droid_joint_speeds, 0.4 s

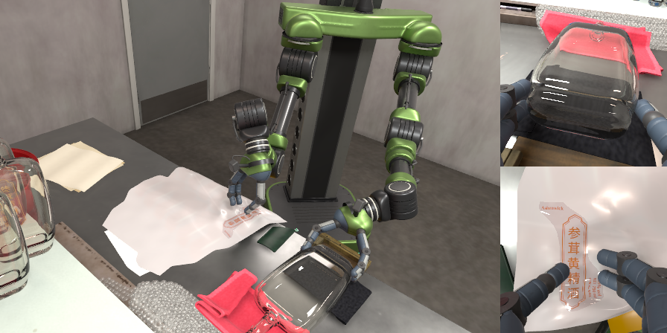R joints 27 40 107 29 -109 129, 616 -463 799, 18 -26 -95, -81 -58 1, 27, tips 0 -23 146, 12 22 147, -12 22 146. L joints -26 67 28 69 -61 28, 820 -286 805, 69 -63 -35, -67 -74 0, 103, tips 0 60 146, 12 -59 147, -12 -60 147. Torso joints 268. Camera 1350 -570 1403, -83 13 -55, 11 99 7

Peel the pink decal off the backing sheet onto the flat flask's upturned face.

[0.04, 0.14, -0.27, 0.05, -0.04, 0.54, 0.78, 0.000, 0.000, 0.000, 0.000, 0.000, 0.000, 0.000, 0.000, 0.000, 0.00, 0.00, 0.00, 0.00, 0.00, 0.00, 0.30, 0.000, 0.000, 0.000, 0.000, 0.000, 0.000, 0.000, 0.000, 0.000, 0.000]
